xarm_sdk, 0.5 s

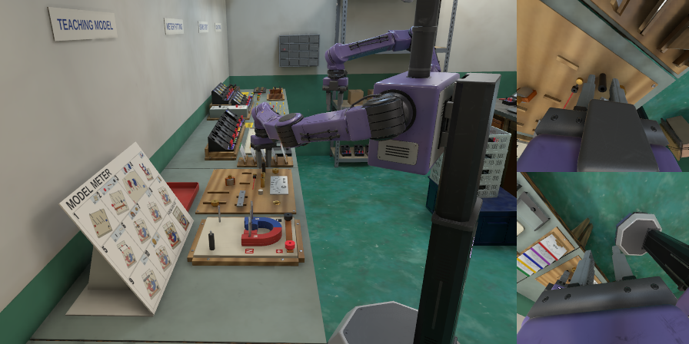R 420 -245 244, 0 0 -100, -97 -22 0, 35. L 608 4 38, 0 0 -100, -58 -82 0, 30. Base. Camera -219 1217 558, 54 -77 -35, -82 -57 -2
right.set_servo_cartesian([420.3, -245.4, 244.1, -179.8, 0.2, -77.0])
right.set_gripper_position(315)
left.set_servo_cartesian([607.7, 3.9, 37.7, -179.8, -0.2, -35.3])
left.set_gripper_position(268)
base.move(0.0, 0.0, 0.0)

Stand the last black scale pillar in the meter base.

right.set_servo_cartesian([420.3, -245.4, 244.1, -179.9, 0.2, -77.0])
left.set_servo_cartesian([607.9, 4.0, 38.3, -180.3, 0.0, -35.3])
left.set_gripper_position(0)
